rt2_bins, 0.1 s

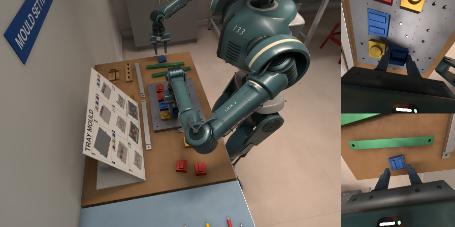R 361 -426 65, 0 0 -100, 99 10 0, 46. L 342 42 57, 0 0 -100, -100 -2 0, 42. Base. Camera 426 718 832, -5 -65 -76, -99 15 -6

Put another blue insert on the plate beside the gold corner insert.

0 128 128 128 128 128 128 149 128 128 128 128 128 128 181 128 128 128
